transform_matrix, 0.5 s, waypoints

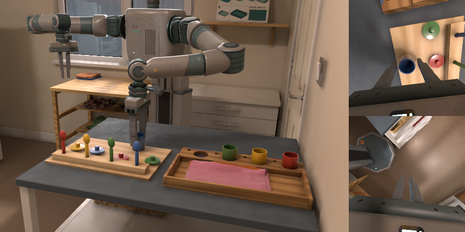R 416 -264 189, 1 0 -100, 87 -49 0, 16. L 582 335 51, 0 -1 -100, 96 28 0, 70. Base. Camera 1456 1062 505, -80 -52 -30, -55 83 3
right matrix: 0.486 0.874 0.005 0.416 0.874 -0.486 0.002 -0.264 0.004 0.004 -1.000 0.189; gripper: 0.016
left matrix: -0.285 0.959 0.002 0.582 0.959 0.285 -0.006 0.335 -0.007 0.000 -1.000 0.051; gripper: 0.070
base: 0.000 0.000 0.000

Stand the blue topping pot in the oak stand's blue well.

right matrix: 0.486 0.874 0.005 0.416 0.874 -0.486 0.003 -0.265 0.005 0.003 -1.000 0.188
left matrix: -0.285 0.959 0.002 0.582 0.958 0.285 -0.006 0.334 -0.006 0.000 -1.000 0.051; gripper: 0.062
